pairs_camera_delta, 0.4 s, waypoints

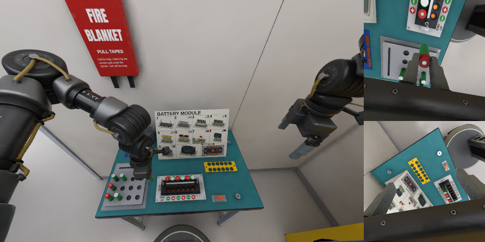R 344 59 415, 0 71 70, -25 68 -69, 110. L -136 215 527, 0 71 70, 5 70 -71, 20. Base. Head -2 45. Camera 709, 0 -71 -70

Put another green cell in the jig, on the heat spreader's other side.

R: position x=-1 y=+0 z=-1 | L: position x=+168 y=+8 z=+1 rotation rx=+0.2 ry=+0.2 rz=-0.2 grip=-10 | base forward=+0 left=+0 turn_left=+0.0
